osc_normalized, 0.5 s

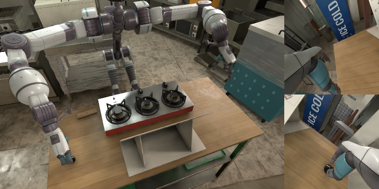R 870 -469 39, 6 1 -100, 99 9 6, 12, tips 21 35 154, 23 81 155, 8 54 92. L 688 526 159, 0 0 -100, -97 -25 0, 68, tips 22 2 153, 21 -118 154, 9 -54 93. Base. Camera 1336 -237 817, -68 22 -70, 33 94 -2

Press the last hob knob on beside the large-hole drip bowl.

[-0.002, 0.001, -0.052, 0.000, 0.000, 0.000, 0.81, 0.000, 0.000, 0.000, 0.000, 0.000, 0.000, 0.000, 0.000, 0.000, 0.000, 0.000, 0.000, 0.000, 0.000, 0.000, -0.14, 0.000, 0.000, 0.000, 0.000, 0.000, 0.000, 0.000, 0.000, 0.000, 0.000, 0.000, 0.000]
